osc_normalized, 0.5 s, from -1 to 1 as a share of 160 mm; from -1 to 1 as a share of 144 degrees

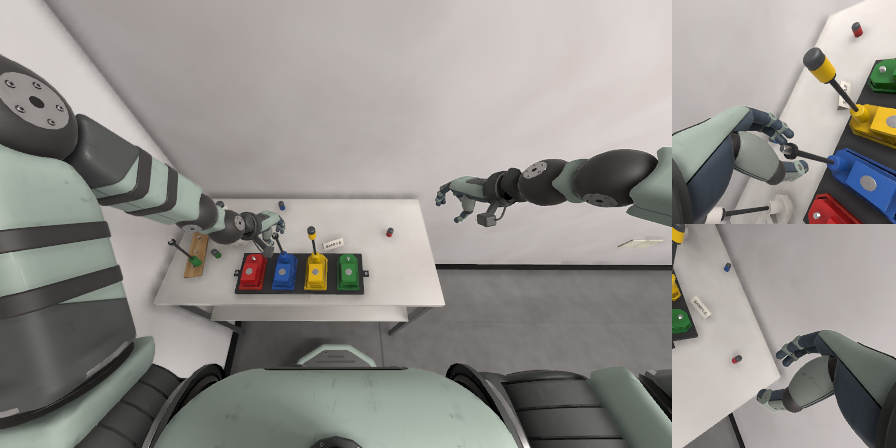R 450 -271 1131, 0 0 -100, 91 42 0, 43, tips 13 11 104, 20 67 106, 6 67 105, -8 34 55. L 454 172 1004, -1 0 -100, -93 37 1, 31, tips 13 -17 105, 20 -61 105, 5 -61 106, -8 -34 55. Base. Head 0 56. Camera 125 -1 1555, 56 0 -83, 0 -100 0

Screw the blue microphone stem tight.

[0.000, -0.001, 0.000, 0.000, 0.000, 0.000, -0.09, 0.000, 0.000, 0.000, 0.000, 0.000, 0.000, 0.000, 0.000, 0.000, 0.000, 0.000, 0.000, 0.000, 0.004, 0.001, 0.003, 0.002, 0.326, 0.22, 0.000, 0.000, 0.000, 0.000, 0.000, 0.000, 0.000, 0.000, 0.000, 0.000, 0.000, 0.000, 0.000, 0.000, 0.000, 0.000, 0.000]
